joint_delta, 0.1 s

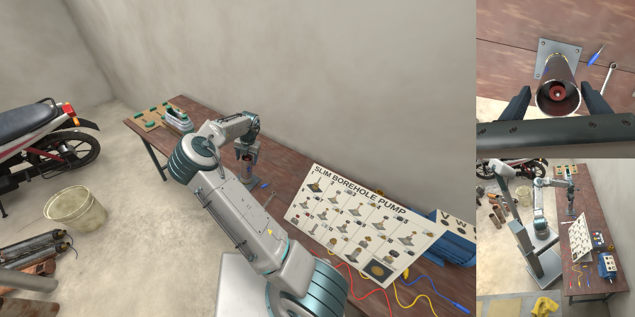R joints -59 61 -70 96 62 69 172, 579 152 173, 0 0 -100, -33 -94 0, 76. Torso joints 602. Base. Camera 3 156 794, 68 4 -73, 6 -100 0

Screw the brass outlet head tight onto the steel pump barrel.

R503493509500492493454500
